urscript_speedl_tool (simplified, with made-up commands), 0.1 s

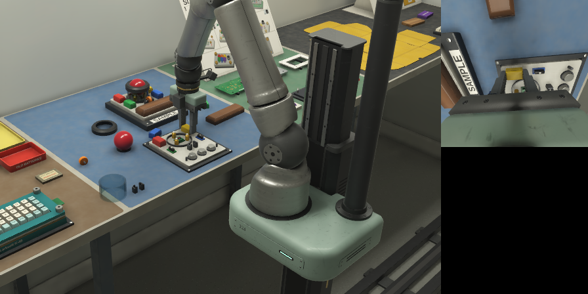R -72 854 1587, 0 100 0, 70 0 -71, 35. Base. Camera 883, 2 50 87, 100 -3 0

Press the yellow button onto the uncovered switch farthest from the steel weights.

speedl(in_tool([0.000, 0.000, -0.030, 0.00, 0.00, 0.00]), a=5)
rq_move(197)
set_base([0.000, 0.000, 0.00])
